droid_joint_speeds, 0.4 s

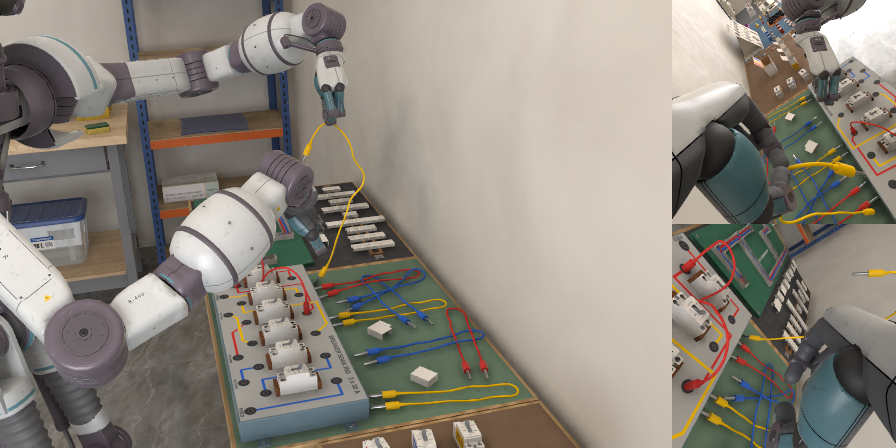R joints 58 18 -53 100 73 -70 -60, 614 169 220, 37 24 -89, -42 90 7, 12, tips 24 35 133, 26 81 135, 9 54 93. L joints 63 76 -38 100 111 -80 -40, 574 445 406, 1 -3 -100, -47 88 -3, 0, tips 24 -48 134, 28 -64 136, 9 -56 78. Torso joints 568. Base. Camera 1005 -1167 843, -24 89 -38, 97 24 -4

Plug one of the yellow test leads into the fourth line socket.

[0.01, 0.00, 0.00, 0.00, 0.00, 0.00, 0.00, 0.90, 0.000, 0.000, 0.000, 0.000, 0.000, 0.000, 0.000, 0.000, 0.000, 0.33, -0.15, 0.00, 0.06, -0.04, -0.22, 0.32, 1.00, 0.000, 0.000, 0.000, 0.000, 0.000, 0.000, 0.000, 0.000, 0.000, -0.001, 0.000, 0.000, 0.000]
